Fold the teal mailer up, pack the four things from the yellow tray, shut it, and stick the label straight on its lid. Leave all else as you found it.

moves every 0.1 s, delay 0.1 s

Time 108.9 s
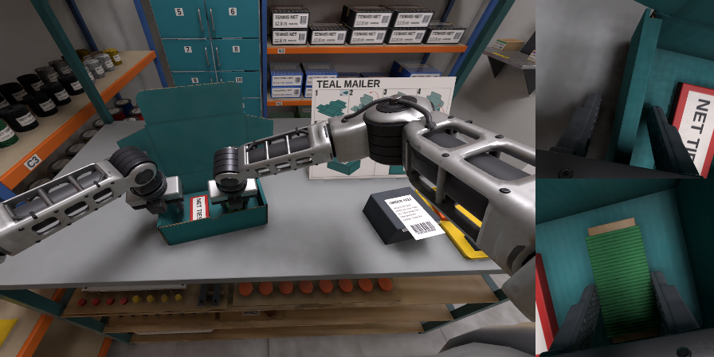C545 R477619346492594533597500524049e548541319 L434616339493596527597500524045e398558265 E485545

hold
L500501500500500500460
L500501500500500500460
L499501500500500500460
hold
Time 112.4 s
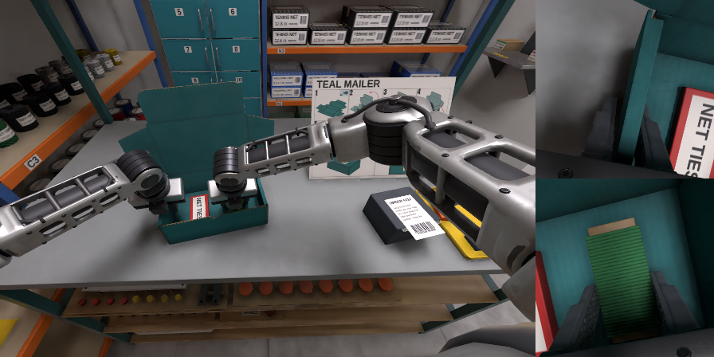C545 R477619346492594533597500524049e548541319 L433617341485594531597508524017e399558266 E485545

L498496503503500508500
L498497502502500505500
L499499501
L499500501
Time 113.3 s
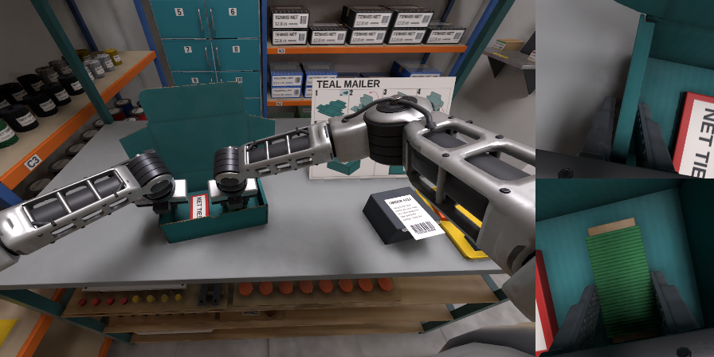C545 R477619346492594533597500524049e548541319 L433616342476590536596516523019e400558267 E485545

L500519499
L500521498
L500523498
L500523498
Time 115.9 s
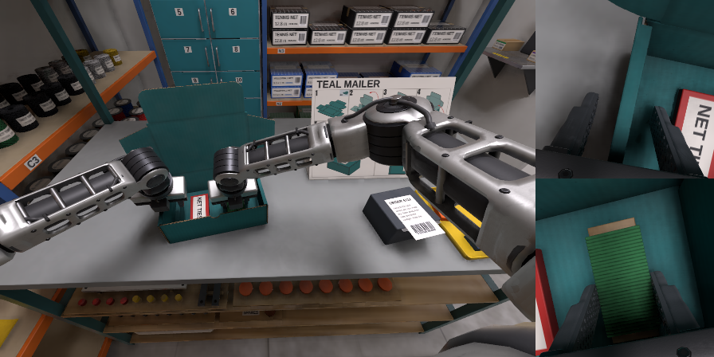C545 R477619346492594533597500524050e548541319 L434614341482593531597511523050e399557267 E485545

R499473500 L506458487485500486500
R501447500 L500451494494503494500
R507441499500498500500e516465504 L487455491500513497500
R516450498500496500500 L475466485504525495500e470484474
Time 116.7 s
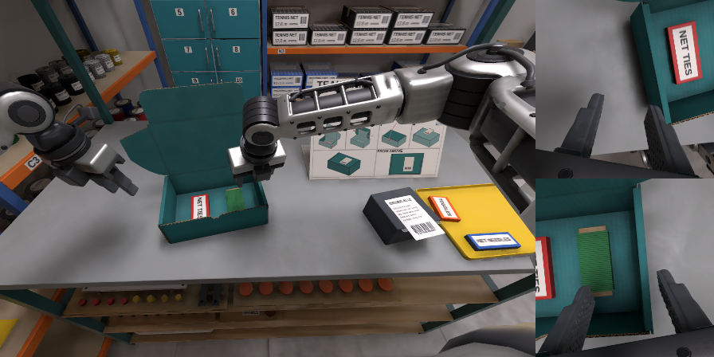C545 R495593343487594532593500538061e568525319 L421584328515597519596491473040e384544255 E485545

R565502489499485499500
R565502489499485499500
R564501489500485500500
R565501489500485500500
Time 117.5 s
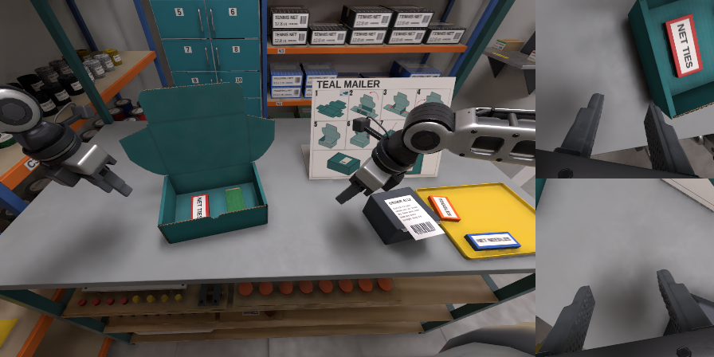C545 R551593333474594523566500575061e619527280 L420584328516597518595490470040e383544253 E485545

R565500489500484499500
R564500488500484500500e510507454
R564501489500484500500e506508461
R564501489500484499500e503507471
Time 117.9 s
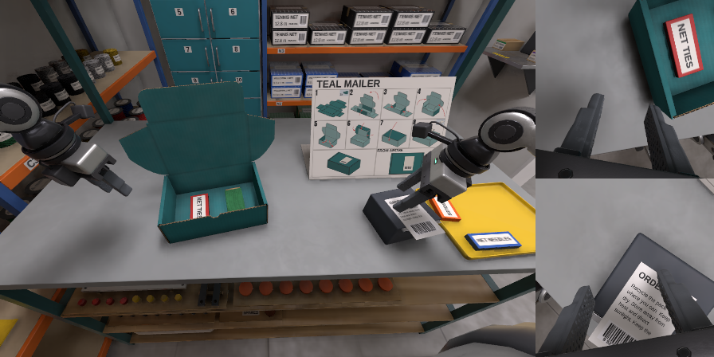C545 R579592328469594516548500588061e627529257 L420583328516597518595490470040e383544253 E485545

R565500489500485499500
R565501488500485499500
R564502488500484499500
R563504489500484499500
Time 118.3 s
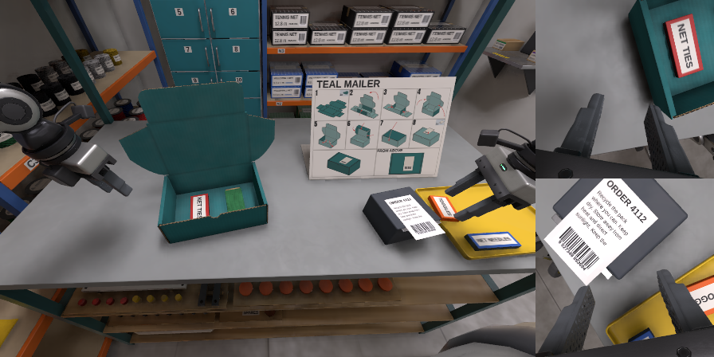C545 R608593323466594509526500596061e628531247 L420584328515597518595491470040e383544253 E485545

R562510490500485499500e499502509
R561516490499485499500e499502519
R559522490499486499500
R554525491500487499500
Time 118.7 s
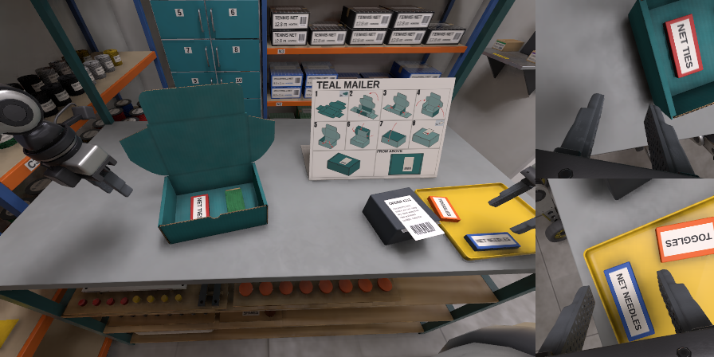C545 R634598318465594501504500600061e628532251 L420584328515597518595491470040e383544253 E485545

R536517495500491499500
R514506499
R502501500
hold
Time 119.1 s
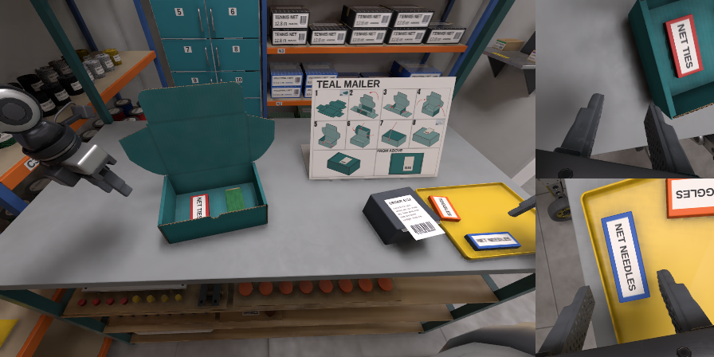C545 R647603316465594498494500600061e626530261 L420584328515597518595491470040e383544253 E485545

R499502501
R490514503
R480529505
R482534504
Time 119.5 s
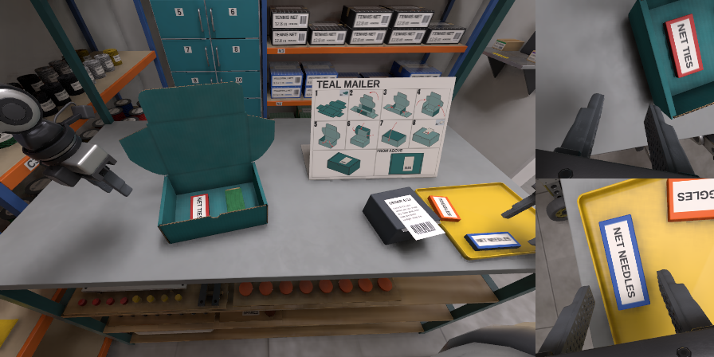C545 R644608317466594498494500600061e626530261 L420584328515597518595491470040e383544253 E485545

R490532502
R497521501
hold
hold
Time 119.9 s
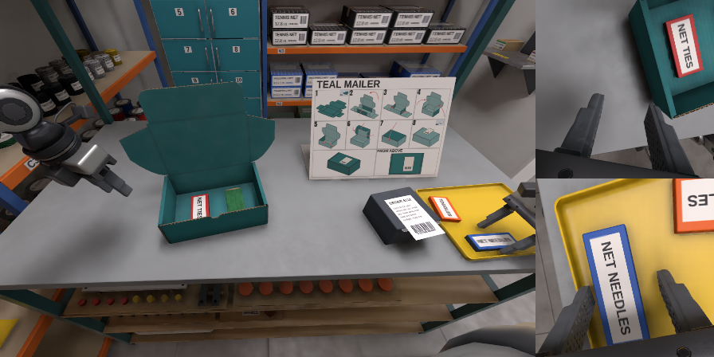C545 R640619318466594497494501600061e625530267 L420584328515597518595491470040e383544253 E485545

R500500500
hold
R500500500500500500460
R500500500500500500460
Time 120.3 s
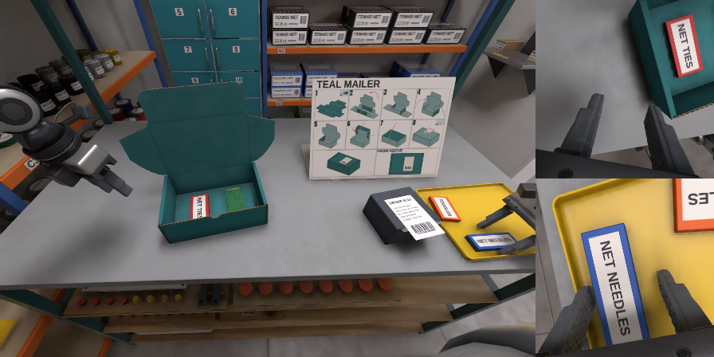C545 R640619318466594498494500600061e625530267 L420584328515597518595491470040e383544253 E485545

R500500500501500500460
R500500500500500500490
R500499500500500500490
R496484501500501500490
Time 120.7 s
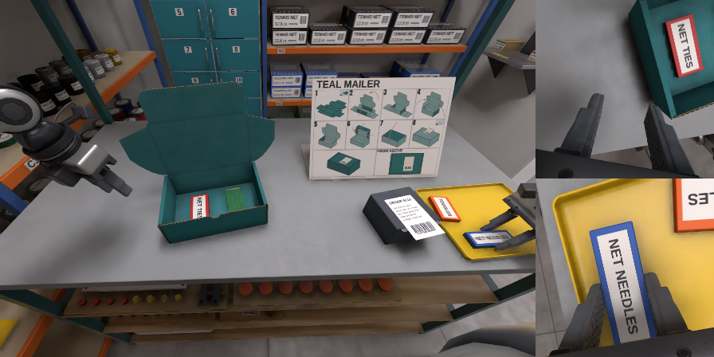C545 R640619318466594498494500600038e625530267 L420584328515597518595491470040e383544253 E485545

R491465501500502500500e508497472
R478455502500505500500e508496465
R462455504500508500500
R451461506500510500500
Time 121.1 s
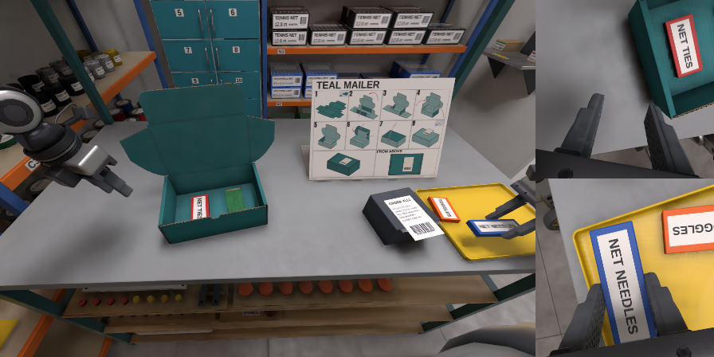C545 R633605319466594500500500600038e627530257 L420584328515597518595491470040e383544253 E485545

R447468507500511501500
R442478507499512501500
R438489508499513501500
R436496509500514501500
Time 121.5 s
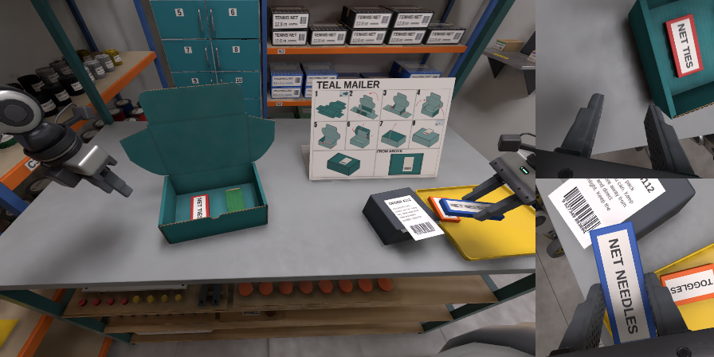C545 R609592322467594506517500599038e628529247 L420584328515597518595491470040e383544253 E485545

R434499509500514501500
R434500508500514501500e498501519
R434500508500514501500e497502525
R435500508500514501500
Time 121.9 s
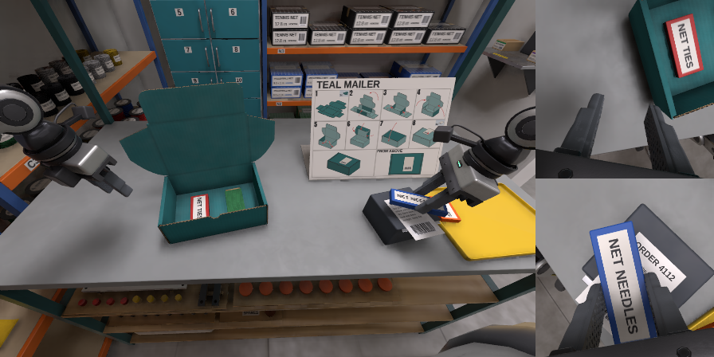C545 R581591325469594513537500593038e628528252 L420584328515597518595491470040e383544253 E485545

R435500508500514501500
R435500508500515501500
R435500508500515500500
R435499508500514500500
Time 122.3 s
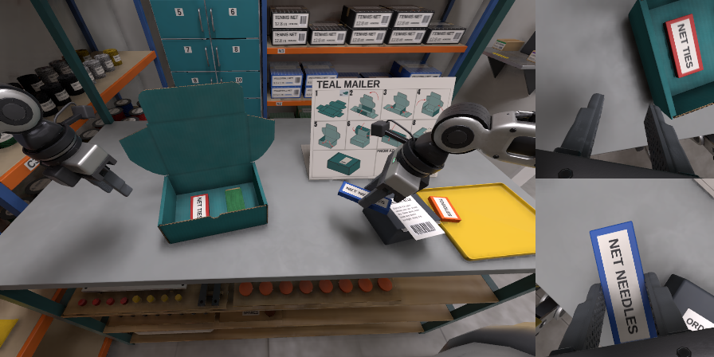C545 R552591329472594519556500583038e624528270 L420584328515597518595491470040e383544253 E485545

R436500508500514501500e464499559
R436500508500515501500
R436499508500515501500
R435500507500514500500
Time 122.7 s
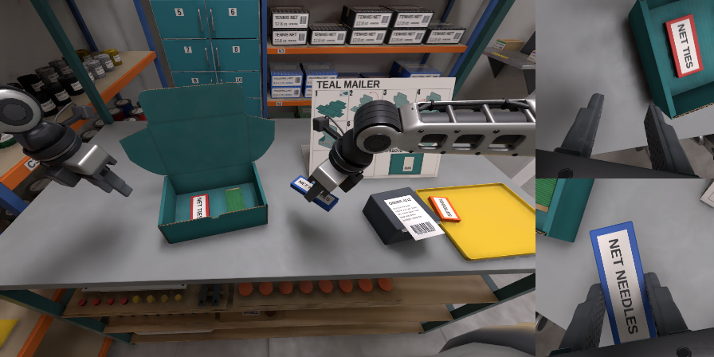C545 R524592333477594524572500569038e608528296 L420584328515597518595491470040e383544253 E485545

R435499508500514500500e437502542
R436499508501514501500e432499534
R436499507501514501500
R436500507500514500500
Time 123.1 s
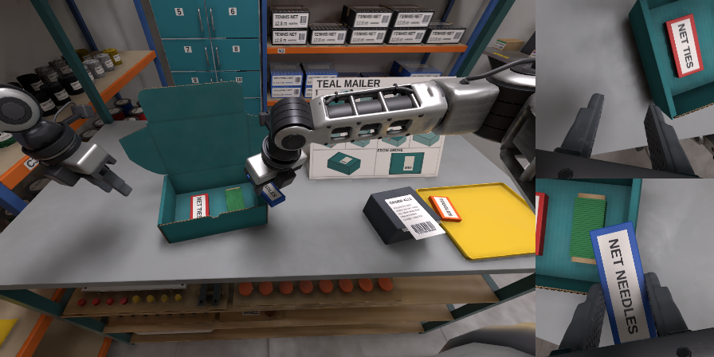C545 R496591336482594529585500552038e581528315 L420583328515597518595491470040e383543253 E485545

R435500507500514501500
R436500507500514501500
R437501507500514500500e428502494
R447510505500511500500
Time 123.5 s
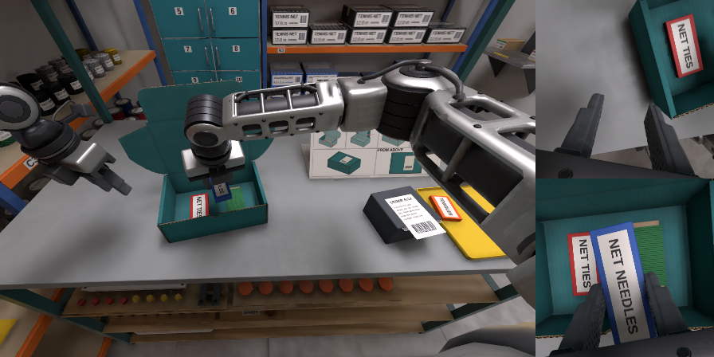C545 R468591340489594532595500533038e549531320 L420583328515597518595491470040e383544253 E485545

R461523504501508501500
R479541504501504501500
R492552502
R500546501
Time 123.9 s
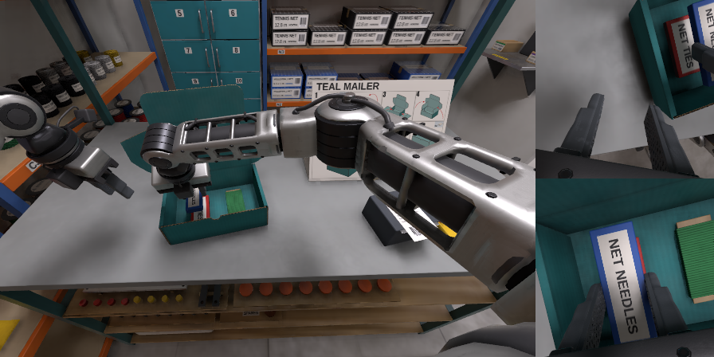C545 R453606341493594533597500523038e528539315 L420586328515597518595491470040e383545253 E485545

R502532500500500500500e497515497
R502517501
hold
hold
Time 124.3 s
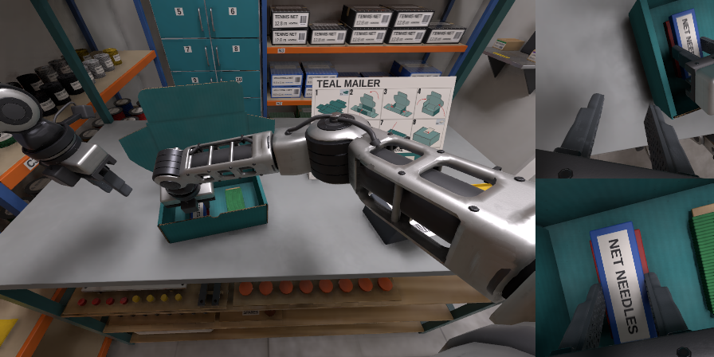C545 R453615341492594533597500522038e526544312 L420584328515597518595491470040e383544253 E485545

hold
R500501500500500500540
R500501500500500500540
R500500499500500500532
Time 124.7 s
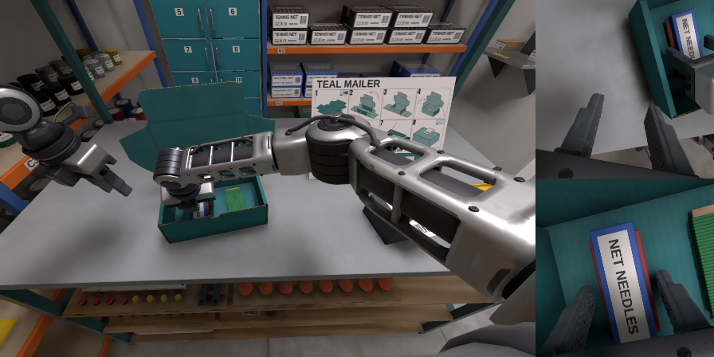C545 R453616341492594533597500522074e526544313 L420584328515597518595491470040e383544253 E485545

hold
hold
hold
R500498501
R500477501
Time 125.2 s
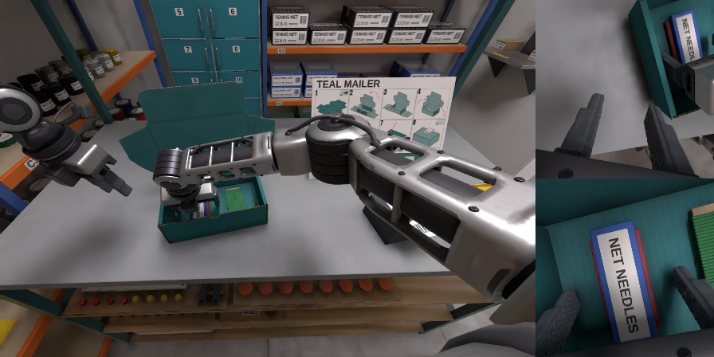C545 R453616341492594533597500522091e526545313 L420584328515597518595491470040e383544253 E485545

R501451500
R510446500500498500500e517470511
R522456500500495499500e528473512
R541474501499492499500e545483513
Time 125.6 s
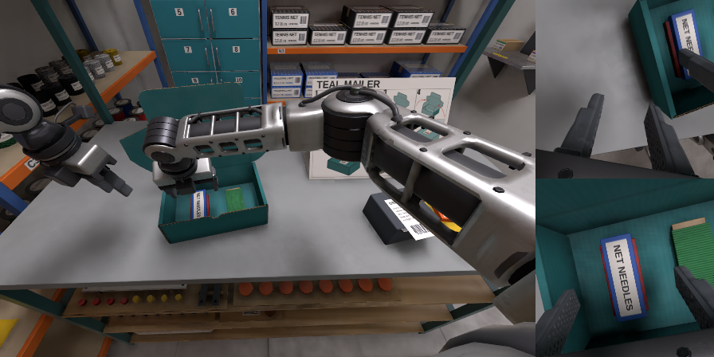C545 R456598341491594533597500525091e530537316 L420584328516597519595491470040e383544253 E485545

R557491501498489499500e562492511
R565499501498488498500e569496505
R567502500498487498500e569496499
R567502499498486498500e568494492
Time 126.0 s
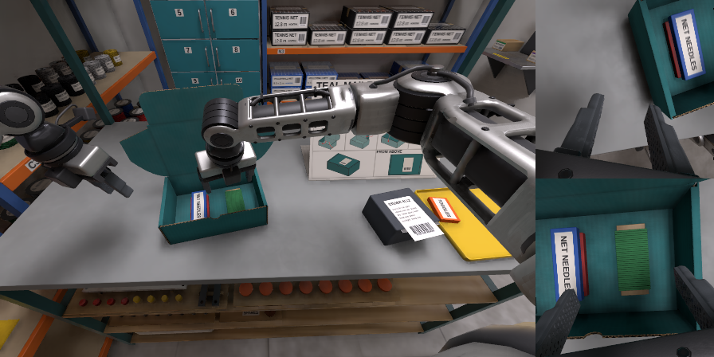C545 R480593341488595530592499540091e554532320 L420585328515597519595491470040e383545253 E485545

R567502499498487498500
R567500500498487498500
R568502500498487498500
R567502500498487498500e558496466
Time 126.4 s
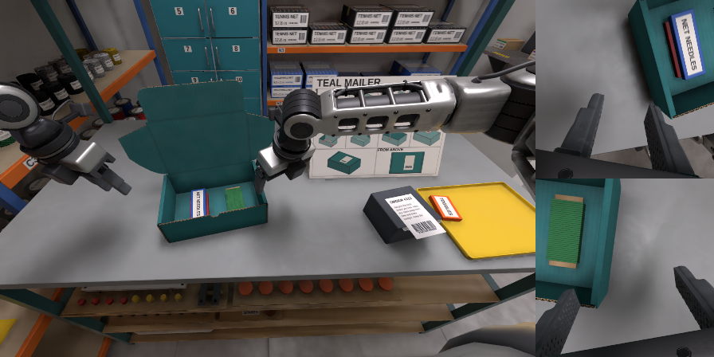C545 R509592341484595525581498558091e584528313 L420583328516597518595490470040e383544253 E485545

R566501500498487498500e552496462
R566501500499487498500e545497460
R567501499499486497500
R567500500498486498500
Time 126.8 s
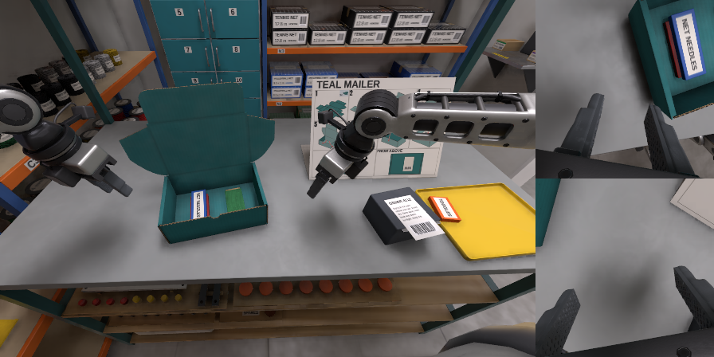C545 R538593341482596520568497573091e607528297 L420584328515597518595491470040e383544253 E485545

R567500500498487498500
R566501500499487498500
R566501500499487498500
R566500500498486498500
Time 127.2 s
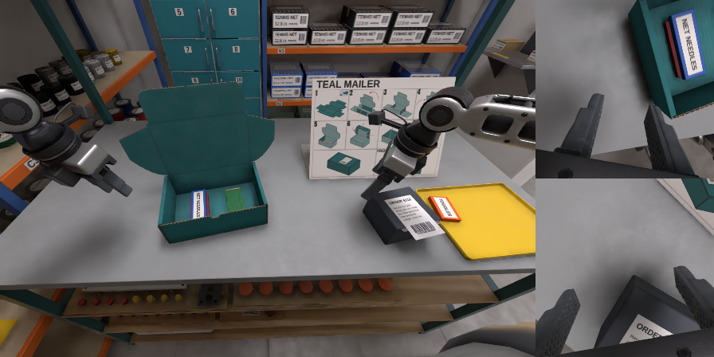C545 R568593341481597515553498585091e620528278 L420584328516597518595491470040e383544253 E485545

R566500500498486498500
R566502500499487498500
R565503500499487498500
R564508499499487498500
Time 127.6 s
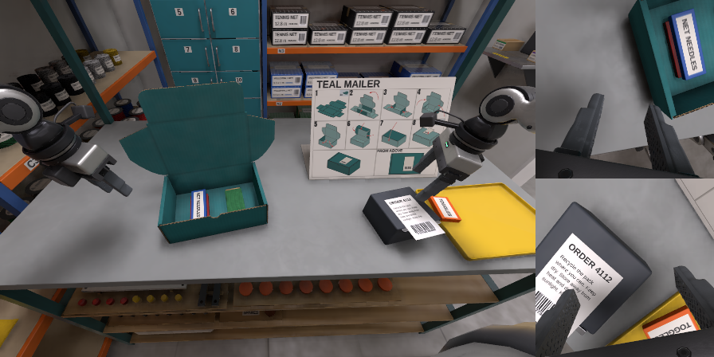C545 R597593341480598509535499594091e625528268 L420584328515597518595491470040e383544253 E485545

R563515500499487498500
R563521500499487498500
R559525500499488498500
R540519500499492498500
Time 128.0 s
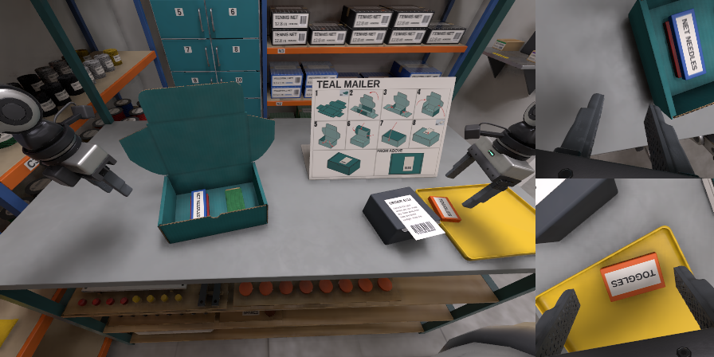C545 R624600340481598503516500599091e624528269 L420584328515597518595491470040e383544253 E485545

R515508500500496498500
R502501500
hold
R499501501500501500510
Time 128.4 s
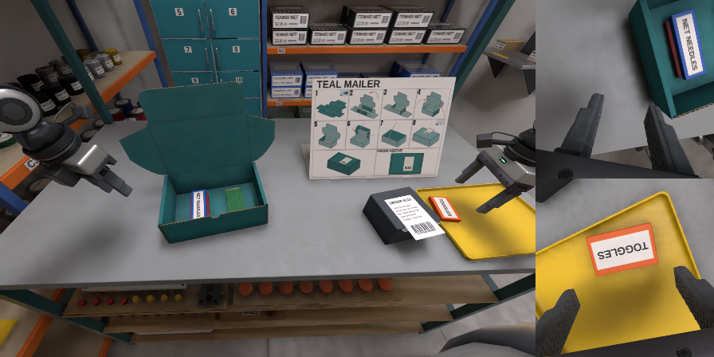C545 R631604340483598502511500599091e623529273 L420584328515597518595491470040e383544253 E485545

R490514502
R480529503
R481535503
R490532502
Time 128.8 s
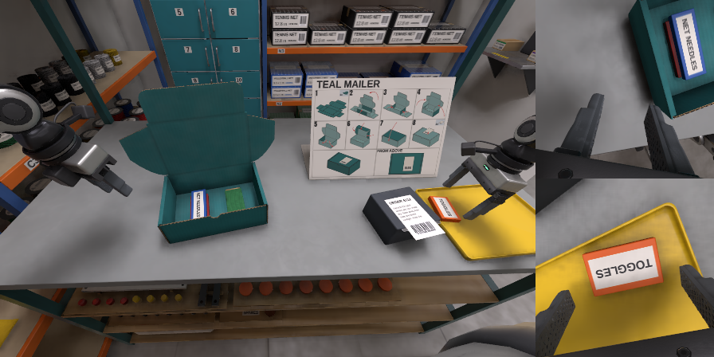C545 R626612341482598502511500599101e622531274 L420584328515597518595491470040e383544253 E485545

R497521500
hold
hold
hold
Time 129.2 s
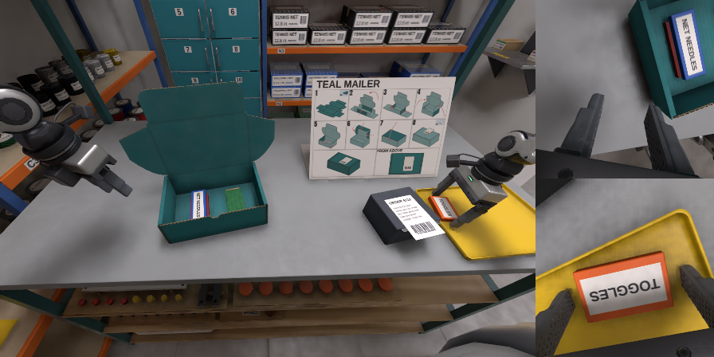C545 R624619341482598502512500599101e621533277 L420584328515597518595491470040e383544253 E485545

R500500500500500500460
R500500500500500500460
R500500500500500500460
R500500500500500500490
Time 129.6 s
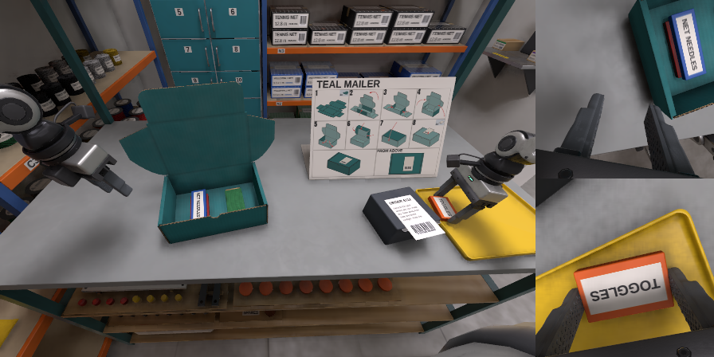C545 R624619341482598502512500599079e621533277 L420584328515597518595491470040e383544253 E485545

R500498500500500500490
R499483501500500500490
R498462501500501500500
R493448500500502500500
R486444500500503500500
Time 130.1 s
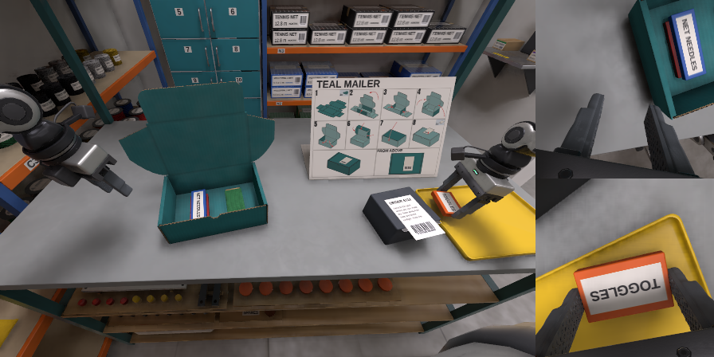C545 R624611342483598502512500599079e622531274 L420584328515597518595491470040e383544253 E485545

R473456501500506500500
R459473501499510500500
R446488502499512500500
R439496502500514501500
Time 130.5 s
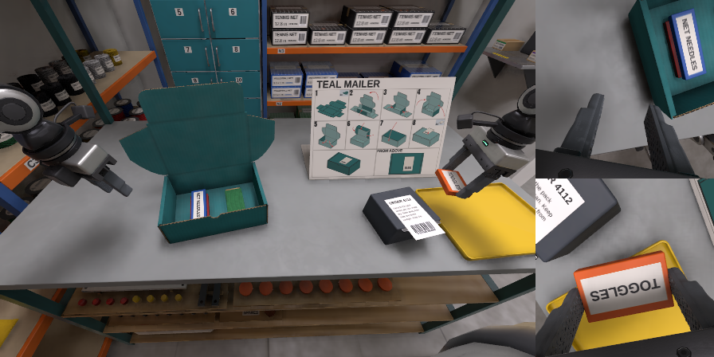C545 R613592342483599504522500598079e624528269 L420584328515597518595491470040e383544253 E485545

R436500502500515501500
R435500503500516501500
R435500503500516500500
R435500502500515500500e487501529
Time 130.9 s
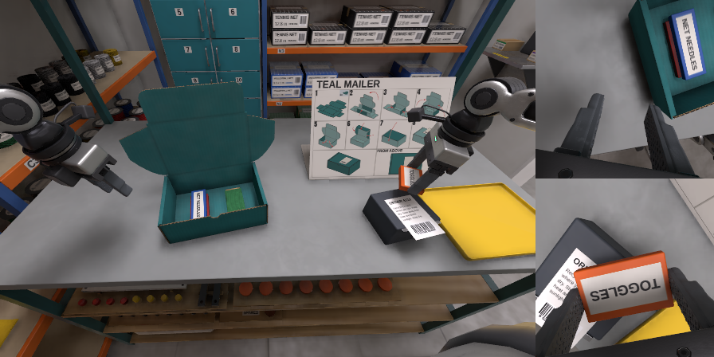C545 R585591343484598507542500591079e622529273 L420584328515597518595491470040e383544253 E485545

R436500502500515501500e483500533
R436500502500516501500e479500535
R436500502500516500500
R436499502500516500500
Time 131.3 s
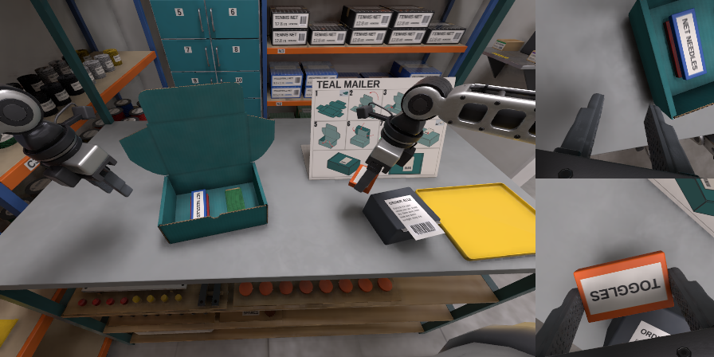C545 R557592344487599511562500578079e615529287 L420584328515597518595491470040e383544253 E485545

R436500502500516501500
R436500502500515501500
R435500502500515501500e451500536
R436500502500516500500
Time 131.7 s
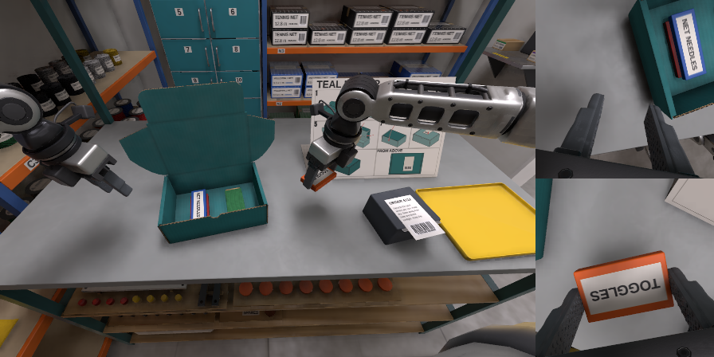C545 R529592345489599513578500562079e599531305 L420584328515597518595491470040e383544253 E485545

R436499502501516500500
R436499502501515501500
R436500501500515501500
R437501501500515500500
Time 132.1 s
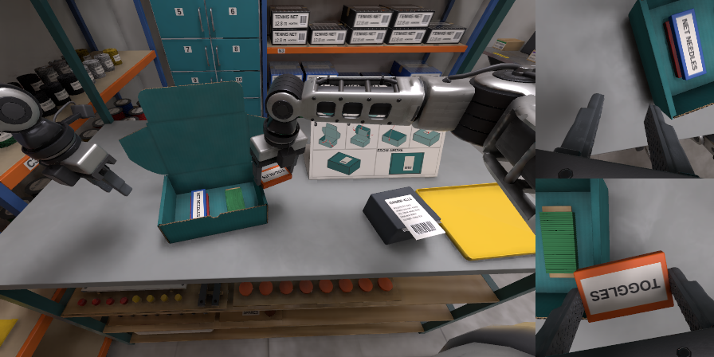C545 R501591346493599516591500542079e574531317 L420583328515597518595491470040e383544253 E485545

R448511501500513500500e445505504
R462524501501509501500e461511499
R480540501501505501500e476519497
R494551501e487525496
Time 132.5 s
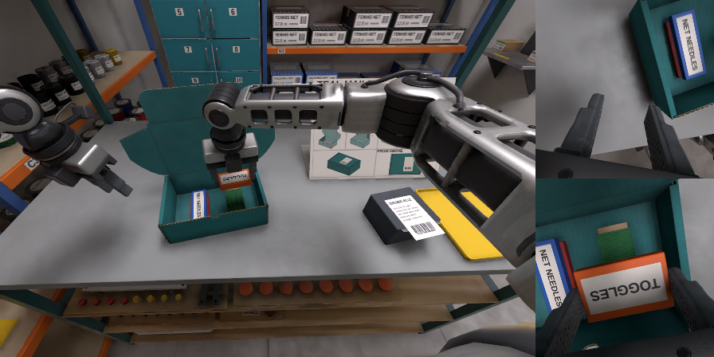C545 R478597346496599517597500524079e550535320 L420584328515597519595491470040e383544253 E485545

R500545501
R501531500
R501516500
R501506500
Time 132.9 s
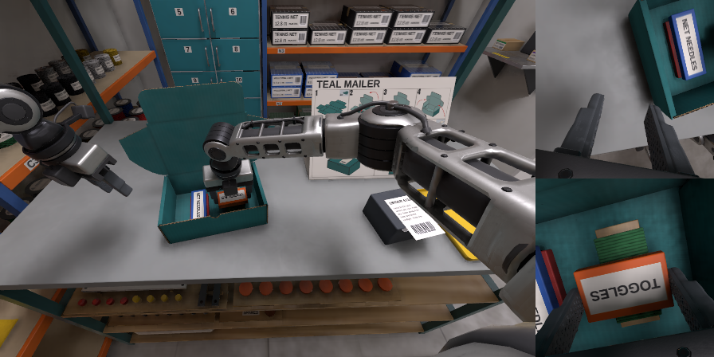C545 R476615347496598517598500522079e546544318 L420584328515597518595491470040e383544253 E485545

hold
R501500500
R501500500500500500518 L500499501500501499500
L496487511503515495500
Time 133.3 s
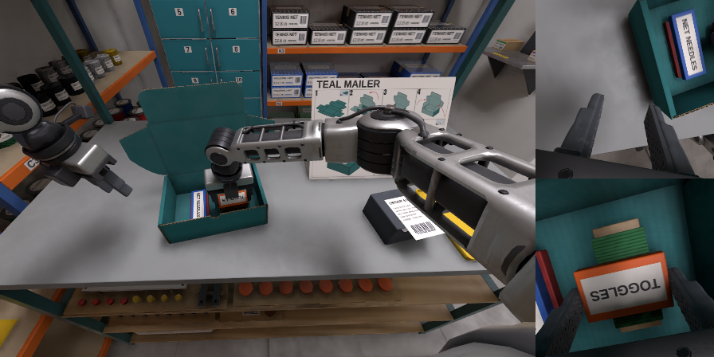C545 R476616346496598517597500522079e546545317 L420584328516597518595490470040e383544253 E485545

R500498500 L492470525507533491500
R499479500 L490463533512542489500
R500455500 L491464535515543488500
R503452501500498500500 L492471531517537489500
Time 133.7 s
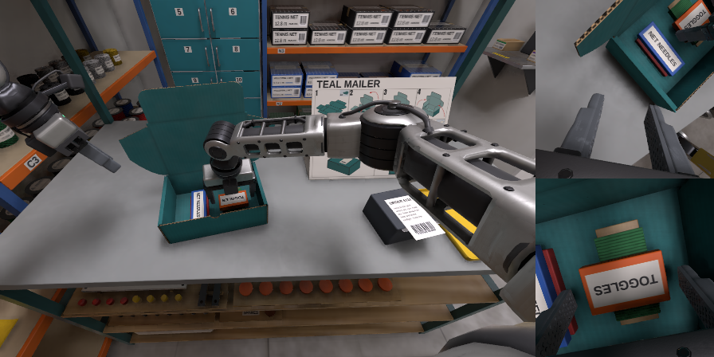C545 R476610346496598517597500522097e546543318 L417572338538591517568485428040e386541258 E485545

R507463501500495501500e512479504 L494479526516529491500
R509470501499493501500 L493484523515524493500
R515471503499489502500 L495487519513519494500
R530471506500479505500 L497493510507510497500
